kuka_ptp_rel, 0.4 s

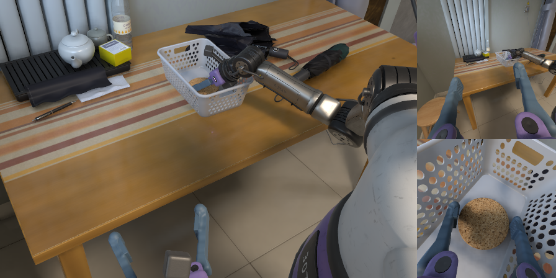R joints -4 41 28 89 -146 56 7, 477 -681 782, 66 -34 -67, -46 -89 0, 100. L joints 14 19 -7 143 -111 66 -1, 384 72 1059, 43 -90 -7, -87 -43 22, 100. Torso joints 170. Camera 278 376 1506, 12 -74 -67, -98 -20 5

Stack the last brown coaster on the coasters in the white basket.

R: PTP_REL {A1 0.08, A2 1.07, A3 0.63, A4 1.55, A5 0.51, A6 2.13, A7 0.74}
